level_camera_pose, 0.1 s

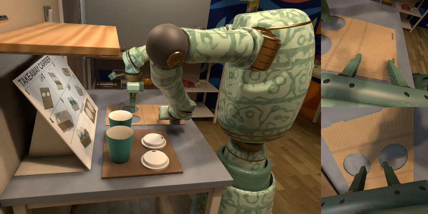R -91 403 892, 1 100 -1, -16 1 99, 41. L 66 414 848, -13 57 81, 99 -1 17, 62. Base. Camera 437, 3 40 92, 100 -8 0
R477601473501600499484501599041 L517603462487557581599499517062 B500500500

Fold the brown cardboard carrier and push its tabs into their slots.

R476604473500600499484501599041 L517607463486557581599499517062
